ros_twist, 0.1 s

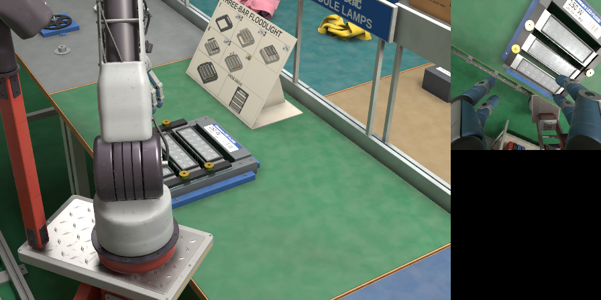R 701 260 205, 0 0 -100, -1 -100 0, 100, tips 19 -58 147, 18 58 147, -18 57 147, -18 -58 147. Base. Camera -666 -590 1128, 76 33 -56, 40 -92 0

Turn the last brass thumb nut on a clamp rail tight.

finished: true
